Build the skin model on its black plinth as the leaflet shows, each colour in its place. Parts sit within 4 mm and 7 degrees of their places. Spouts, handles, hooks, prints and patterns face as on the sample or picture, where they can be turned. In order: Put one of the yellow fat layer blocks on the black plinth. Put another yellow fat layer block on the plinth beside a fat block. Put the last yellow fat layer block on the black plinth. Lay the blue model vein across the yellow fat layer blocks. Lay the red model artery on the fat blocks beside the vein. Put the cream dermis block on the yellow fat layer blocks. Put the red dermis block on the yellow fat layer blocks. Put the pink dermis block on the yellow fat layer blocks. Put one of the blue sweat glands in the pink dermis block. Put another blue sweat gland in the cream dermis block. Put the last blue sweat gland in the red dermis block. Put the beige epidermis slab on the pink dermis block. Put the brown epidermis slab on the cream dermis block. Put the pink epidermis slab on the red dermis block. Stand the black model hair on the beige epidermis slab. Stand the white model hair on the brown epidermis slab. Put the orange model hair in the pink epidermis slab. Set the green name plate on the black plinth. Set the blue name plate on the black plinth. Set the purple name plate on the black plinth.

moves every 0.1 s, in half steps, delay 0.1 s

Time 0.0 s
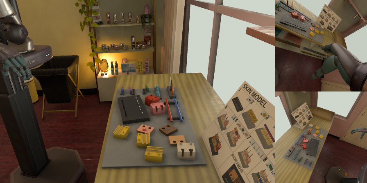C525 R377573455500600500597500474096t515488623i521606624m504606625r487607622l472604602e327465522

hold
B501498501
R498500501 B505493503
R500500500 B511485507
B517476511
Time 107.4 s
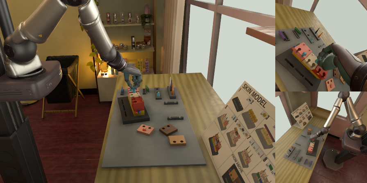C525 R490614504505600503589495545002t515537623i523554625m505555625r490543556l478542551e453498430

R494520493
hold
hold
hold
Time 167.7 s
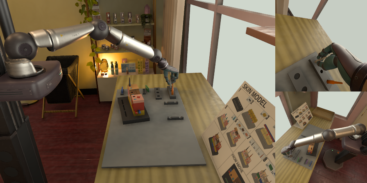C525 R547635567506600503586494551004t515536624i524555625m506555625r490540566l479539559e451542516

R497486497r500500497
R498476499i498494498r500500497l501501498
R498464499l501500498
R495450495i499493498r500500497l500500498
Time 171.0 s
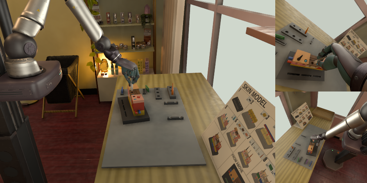C525 R488608510506600500600494494002t515537624i524554625m506555625r490543556l478542551e415481508

R496506501
R495508503501500496500
R493510504501500496500
R494510502
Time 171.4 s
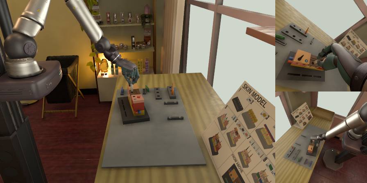C525 R488609511508600500600492494002t515537624i524554625m506555625r490543556l478542551e415481509

R496512499
R498512499
R498514499
R498514499
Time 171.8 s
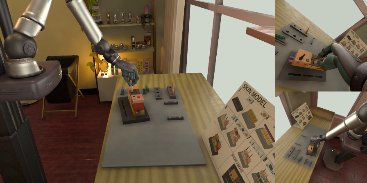C525 R488611511509600500599491494002t515537624i524554625m506555625r490543556l478542551e417483509

R498514499
R498512499
R499512496
R499512496
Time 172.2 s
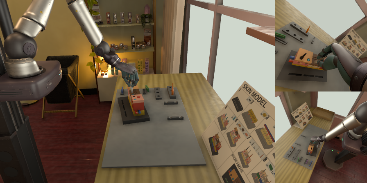C525 R488613511509600500599491494002t515537624i524554625m506555625r490543556l478542551e419484510

R499514496
R498514499
R498514499
R498512499
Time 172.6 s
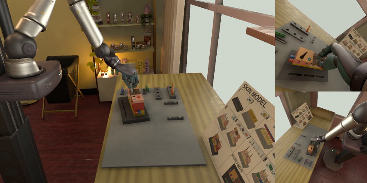C525 R488615511508600500599492494002t515537624i524554625m506555625r490543556l478542551e421485510

R497512497
R497512497
R497514497
R498514499
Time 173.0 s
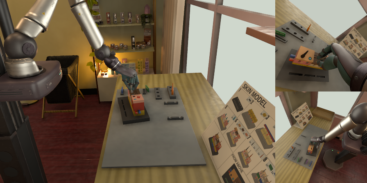C525 R488618511508600500599492494002t515537624i524554625m506555625r490543556l478542551e423487510

R499514498
R499512498
R498512499
R498508499
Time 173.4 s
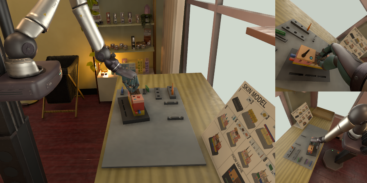C525 R488620511509600500599491494002t515537624i524554625m506555625r490543556l478542551e425488511

hold
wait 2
Rt501506499i499497499m500497499
R499498496t500501500i500500501m500499500
R499496496t500498500i500502500m500502500
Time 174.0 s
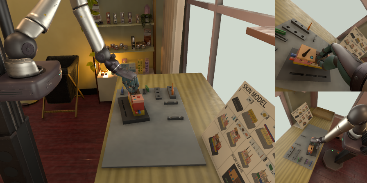C525 R488621511509600500599491494003t515537624i524554625m506555625r490543556l478542551e425489511

R499494496t500496500i500505500m500504500
R499488498t500491500i500513501m500509500r500499502l500499501
R499480498t500491500i500512499m500510500r500497503l501497503
R498462499t500496500i500506499m500506500r500499505l500498504
